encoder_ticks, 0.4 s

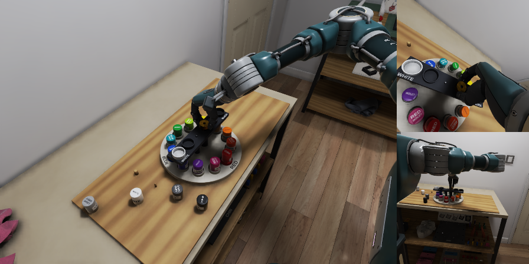R joints 89 54 -99 120 48 -73 81, 528 -150 122, -1 1 -100, 99 -12 -1, 21, tips 12 28 124, 24 64 126, 6 64 124, -10 43 56, -22 42 51. Torso joints 694. Base. Camera 233 289 609, 42 -57 -71, -82 -58 -1
3062,2667,918,3414,2591,1218,2973,21,12,28,124,24,64,126,6,64,124,-10,43,56,-22,42,51,694,0,0,2048

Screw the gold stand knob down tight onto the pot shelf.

3062,2667,919,3413,2593,1218,2972,6,30,62,109,20,42,117,5,52,119,-11,43,56,-21,41,51,694,0,0,2048
